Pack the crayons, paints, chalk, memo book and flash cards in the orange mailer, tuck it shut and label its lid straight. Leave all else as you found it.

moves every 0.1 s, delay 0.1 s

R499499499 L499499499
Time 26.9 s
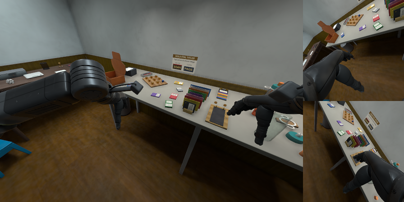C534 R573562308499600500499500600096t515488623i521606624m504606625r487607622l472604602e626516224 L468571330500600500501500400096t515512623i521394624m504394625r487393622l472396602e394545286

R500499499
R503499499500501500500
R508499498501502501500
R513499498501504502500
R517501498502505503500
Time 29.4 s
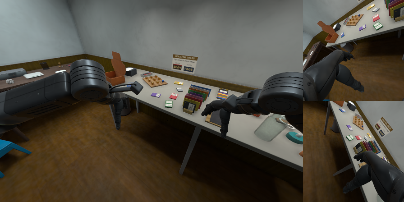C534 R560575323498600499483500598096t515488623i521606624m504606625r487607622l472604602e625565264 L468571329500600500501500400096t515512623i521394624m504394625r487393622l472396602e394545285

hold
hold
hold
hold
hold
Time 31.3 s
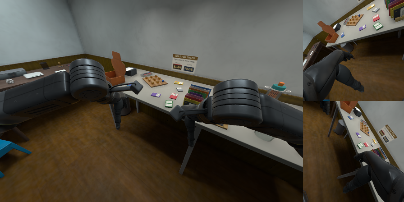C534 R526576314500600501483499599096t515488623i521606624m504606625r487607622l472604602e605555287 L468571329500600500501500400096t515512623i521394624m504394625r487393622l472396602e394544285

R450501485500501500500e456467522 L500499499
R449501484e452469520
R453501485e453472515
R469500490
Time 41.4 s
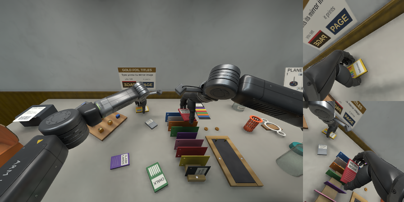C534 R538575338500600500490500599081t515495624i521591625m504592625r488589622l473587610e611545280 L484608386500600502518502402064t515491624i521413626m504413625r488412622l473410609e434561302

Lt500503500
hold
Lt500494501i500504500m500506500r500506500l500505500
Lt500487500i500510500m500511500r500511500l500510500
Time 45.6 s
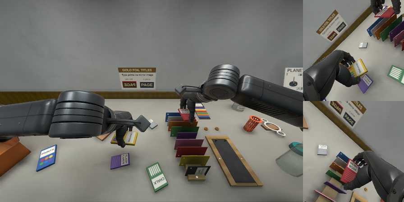C534 R538576339500600500490500599081t515495625i521591625m504592625r488587622l473587610e611545281 L476578309500600501488501401049t515486624i521422625m504422625r488423622l473426609e395546286

B498505499
B497512497
B495519496
B493525495
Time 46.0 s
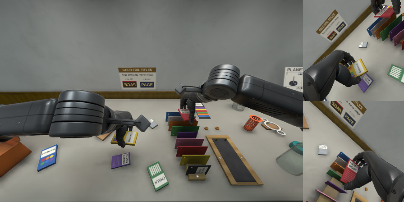C534 R538576338499600500490500600081t515495625i521591625m504592625r488587622l473587610e609545280 L476578309500600500488500401049t515486624i521422625m504422625r488423622l473426609e393546286

B491531494
B489537492
Lt501488499m500505499r500502499 B488542490
B486548489
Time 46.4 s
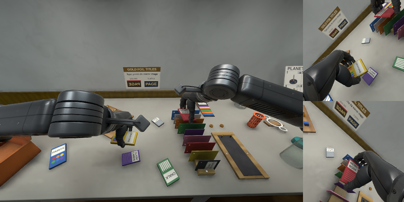C534 R538575338500600500490500599081t515495625i521591625m504592625r488587622l473587610e611545281 L476578309500600500488500401049t515486624i521422625m504422625r488423622l473426609e395546286

B485551489
B484557488
B483561487
B482564486
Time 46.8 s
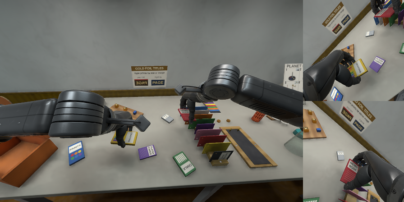C534 R538576338500600500490500599081t515495625i521591625m504592625r488587622l473587610e610545281 L476578309500600500488500401049t516486624i521422625m504423625r488424621l473426609e394546286

B481566486
B481568485
B480570485
B480572484
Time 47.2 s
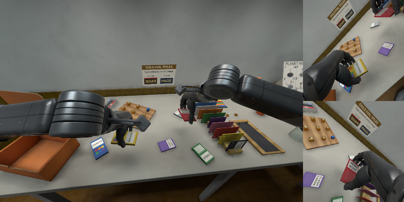C534 R538576338500600500490500599081t515495625i521591625m504592625r488587622l473587610e607545279 L476578309500600500488500401049t516486624i521422625m504423625r488424621l473426609e391546286

B480572485
B479573484
B480572485
Lt499487499i499506500 B480572485
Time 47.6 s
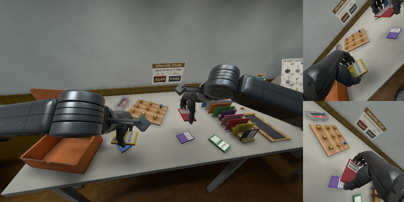C534 R538576339500600500490500599081t515495625i521591625m504592625r488587622l473587610e611545281 L476578309500600500488500401049t516486624i521422625m504423625r488424621l473426609e396546286

B481569485
B481565485
B482563486
B483561487
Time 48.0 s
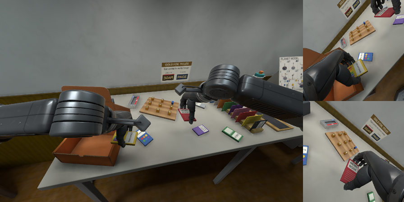C534 R538576339500600500490500600081t515495625i521591625m504592625r488587622l473587610e608545279 L476578309500600500488500401049t515486625i520422626m504422625r487424621l473426609e393546286

L500499499 B484557488
Rt499508501i501494500r500499500 B485553489
B486548490
B488543491
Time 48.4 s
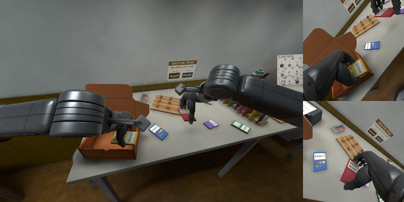C534 R538576339500600500490500600081t515495625i521591625m504592625r488586622l473587610e612545281 L476578309500600500488500401049t515486625i520422626m504422625r487424621l473426609e396546287

B489537492
B491532493
B492525494
Rt501508502r500499500 B494519495
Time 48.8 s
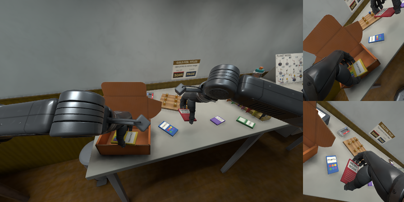C534 R538576339500600500490500600081t514495624i522590625m504592625r488586622l473587610e612545281 L476578309500600500488500401049t515486625i520422626m504422625r487424621l473426609e396546287

B496513497
B498507499
hold
hold
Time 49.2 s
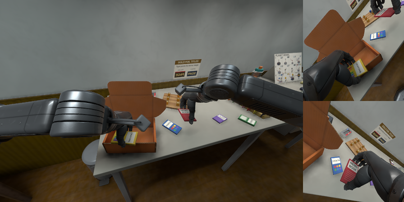C534 R538575339500600500490500600081t514495625i522590625m504591625r488585622l473587610e612545281 L476578309500600500487500401049t515486625i520422626m504422625r487424621l473426609e396546287

hold
hold
hold
L499503515501496500500
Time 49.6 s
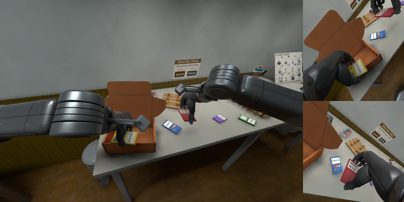C534 R538576338500600500490500599081t515495625i522590625m504591625r488585622l473587610e611545281 L476578309500600500488500401049t515486625i520422626m504422625r487424621l473426609e395546286

Rt502508501i499494500r500499500 L500507533501493500500
L501510543501491500500
L501509541501491500500
L500505526
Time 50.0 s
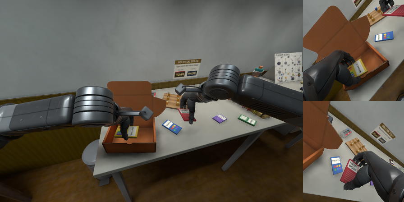C534 R538576339500600500490500600081t516495625i521591625m504591625r488585622l473587610e611545281 L476581321500600501497501400049t515486625i520422626m504422625r487424621l473426609e398549289

L499501510501497500500
Rt499508502r500499500
hold
hold
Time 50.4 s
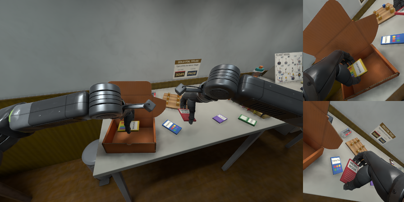C534 R538575338500600500490500599081t516494625i521590625m504591625r488585622l473587610e611545281 L476582326500600502501502400049t515486625i520422626m504422625r487424621l473426609e399550289

L499522501t499488498i501506499r500500501
L499545502501499500500e496522499
L499557502e495528498
L499547501r500502500
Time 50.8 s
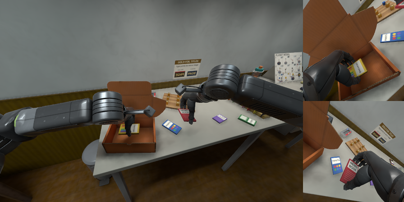C534 R538576338500600500490500599081t515494625i521590625m504591625r488585622l473587610e611545281 L476590327500600502501502400049t514486625i521422626m504422625r487423622l473426609e398554289

L499536499
L499526499
L500513499
hold
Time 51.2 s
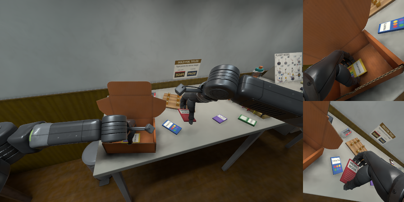C534 R538576338500600500490500599081t515494625i521590625m504591625r488585622l473587610e611545281 L476606327500600503502503400049t514486624i521422625m504422625r487423622l473426609e397562288

L500501499
hold
hold
L499500499t501494500i500503500m500503500r500501500
Rt499508501 Lt499500500i500501500m500501500r500501500
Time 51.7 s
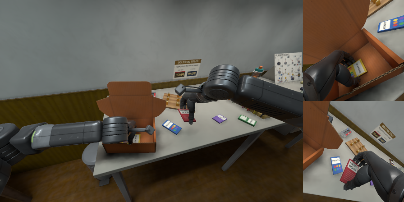C534 R538576339500600500490500599081t515494625i521590625m504591625r488585622l473587610e611545281 L476607327500600502502502400049t514486624i521422625m504422625r487423622l473426609e397563289

L499499499t500501500i500499500m500499500r500499500l500499500
Lt500502500i500498500m500498500r500498500l500498500
Lt500502500i500497500m500497500r500497500l500497500
Lt500503500i500497500m500497500r500496500l500496500
Lt500507500i500494500m500494500r500491500l500489500
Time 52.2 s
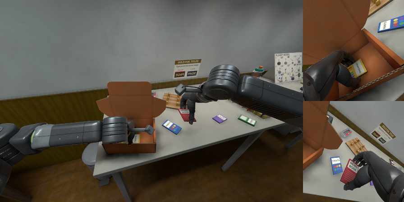C534 R538576339500600500490500599081t515494625i521590625m504591625r488585622l473587610e611545281 L475607327500600502502502400054t514488624i521420626m504420625r487421622l473424609e397563288

L500499499t500507500r500493500l500489500
Lt501506500m500496500
Lt501504500l500497500
L500495499t501502500
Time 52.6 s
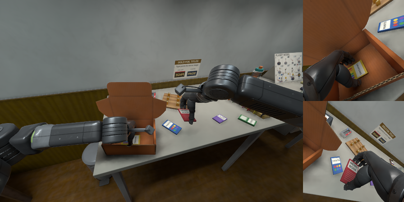C534 R538576339500600500490500599081t515494625i521590625m504591625r488585622l473587610e611545281 L476607327500600502502502400066t515495624i521414626m504414625r487414622l472412609e397563288

L500477498
L499455497t500498500e500476502
L497442496t500497500e499468500
R497499497500501500500 L492444494499501500500l500499500e495470496
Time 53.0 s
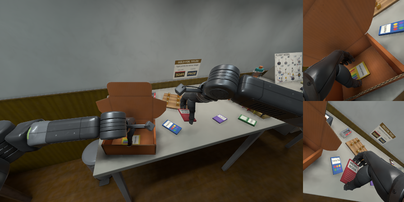C534 R538576338500600500490500600081t515494625i521590625m504591625r488585622l473587610e611545281 L476599327500600503502503400067t515496624i521414626m504414625r487413622l472411609e398559289

R483500490500508500500 L476457492499504500500e478481483
R467502482500515500500 L458473490499507500500e460492468
R456502477501519499500 L445485491500508500500l501500500
R452502476501521499500 L440490494500509500500l500500499
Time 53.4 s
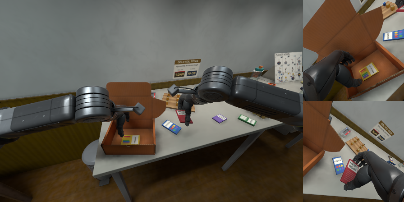C534 R532576335499600500499500600081t515494625i521590625m504591625r488585622l473587610e606543284 L467582324500600502497502400064t515493624i521414626m504414625r487413622l472411609e389550283

R450503477500520500500e444480528 L441493499499509500500
R447503480500520500500e436466522 L443494503499509500500
R445504484500518500500e432457514 L443494507500509500500
R443504488500516500500e429458506 L443495510500509500500l500498499
